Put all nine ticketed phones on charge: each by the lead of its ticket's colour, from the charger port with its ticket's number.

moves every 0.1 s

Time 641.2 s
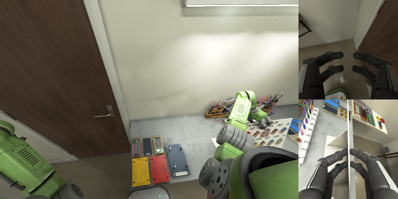C543 R679639338569567473512452413003t518492646i518511647m482510646r482492646e587599296 L342618288436577506510500599020t518518630i518482630m482482631r482518631e431617248

Rt500488500i500511499m500512499r500488500
Rt500488500i500514499m500515500r500488500
Rt500492501i500509501m500509501
Ri500503501m500503501
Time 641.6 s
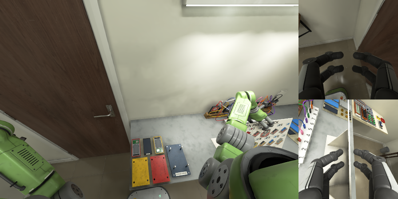C543 R679639338569567473513452413027t518479646i518522646m482523646r482480646e586599296 L342618288436577506510500599020t518518630i518482630m482482631r482518631e431617248

hold
R500497499i500499500m500499500
R499492502
R499484505
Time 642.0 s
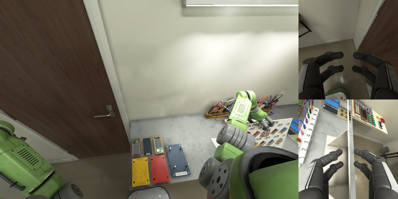C543 R679638338569567473513452413028t518478647i518522647m482523646r482479646e587599296 L342618288436577506510500599020t518518630i518482630m482482631r482518631e431617248

R498476509
R497468510
R498458507
R498450500t500497500i500502500m500502500r500497501
